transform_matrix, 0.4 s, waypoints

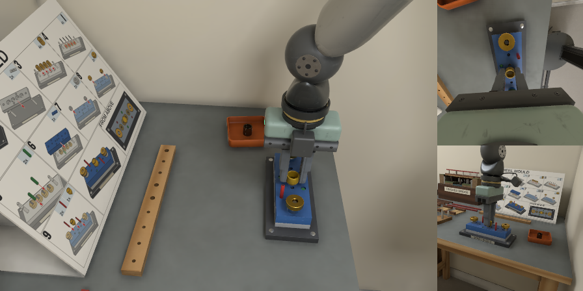R 464 -174 61, 0 0 -100, -100 1 0, 21. Base. Camera 546 321 532, 7 -76 -64, -100 -9 0
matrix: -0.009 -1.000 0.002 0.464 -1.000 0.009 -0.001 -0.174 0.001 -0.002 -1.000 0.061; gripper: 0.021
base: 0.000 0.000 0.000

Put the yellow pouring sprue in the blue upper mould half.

matrix: 0.000 -1.000 0.002 0.465 -1.000 0.000 -0.001 -0.173 0.001 -0.002 -1.000 0.059; gripper: 0.032
